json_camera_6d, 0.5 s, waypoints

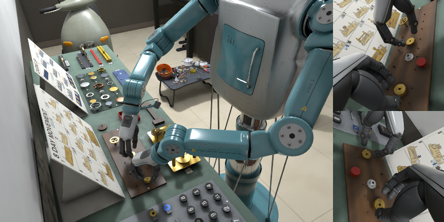R -127 141 962, 4 80 59, -34 57 -75, 28, tips 15 25 124, 24 68 125, 6 68 125. L -64 215 858, 4 81 59, 96 13 -25, 26, tips 15 -27 124, 24 -69 125, 6 -68 125. Base. Camera 717, -4 -81 -59
{"right": {"position": [-0.127, 0.141, 0.962], "rotation": [0.938, 0.173, -0.301, -0.345, 0.570, -0.746], "gripper": 0.028, "thumb": [0.015, 0.025, 0.124], "index": [0.024, 0.068, 0.125], "middle": [0.006, 0.068, 0.125]}, "left": {"position": [-0.064, 0.215, 0.858], "rotation": [0.280, -0.574, 0.770, 0.959, 0.132, -0.250], "gripper": 0.026, "thumb": [0.015, -0.027, 0.124], "index": [0.024, -0.069, 0.125], "middle": [0.006, -0.068, 0.125]}, "base": [0.000, 0.000, 0.000]}

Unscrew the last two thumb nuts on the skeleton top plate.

{"right": {"position": [-0.118, 0.082, 0.931], "rotation": [0.860, 0.275, -0.431, -0.510, 0.528, -0.680], "gripper": 0.029, "thumb": [0.015, 0.025, 0.124], "index": [0.024, 0.069, 0.125], "middle": [0.006, 0.069, 0.125]}, "left": {"position": [-0.054, 0.155, 0.826], "rotation": [0.446, -0.544, 0.711, 0.894, 0.230, -0.385], "gripper": 0.030, "thumb": [0.015, -0.024, 0.124], "index": [0.024, -0.070, 0.125], "middle": [0.006, -0.069, 0.125]}, "base": [0.000, 0.000, 0.000]}
